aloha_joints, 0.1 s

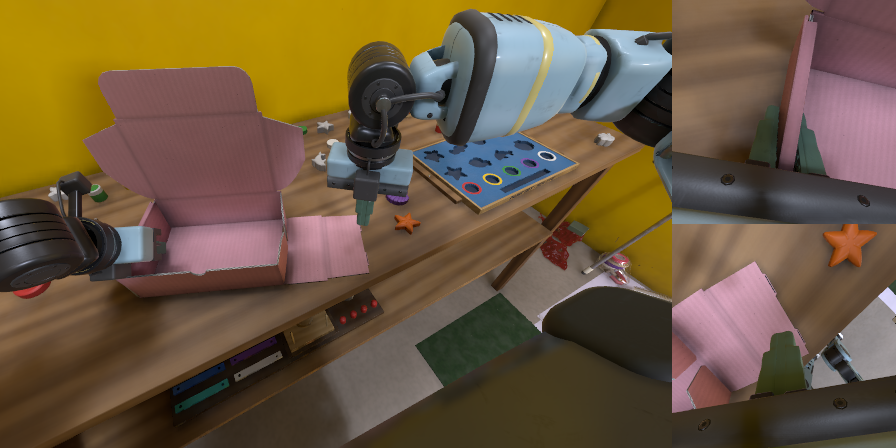R joints 137 45 -100 112 -81 86 -80, 483 -202 76, 1 0 -100, -57 -82 -1, 0. L joints 128 41 -104 109 57 -58 62, 608 142 23, 56 -18 -81, -31 -95 0, 12. Torso joints 306. Base. Head -24 48. Camera 215 -33 405, 61 -27 -74, -41 -91 0
[2.226, 0.713, -1.809, 1.900, 1.000, -1.008, 1.080, 0.11, 2.399, 0.794, -1.738, 1.956, -1.420, 1.508, -1.394, 0.00, 0.306, 0.000, 0.000, 0.000, -0.418, 0.837]

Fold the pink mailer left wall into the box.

[2.190, 0.715, -1.827, 1.899, 0.920, -0.981, 1.117, 0.22, 2.328, 0.827, -1.777, 1.977, -1.502, 1.453, -1.648, 0.00, 0.305, 0.000, 0.000, 0.000, -0.417, 0.837]
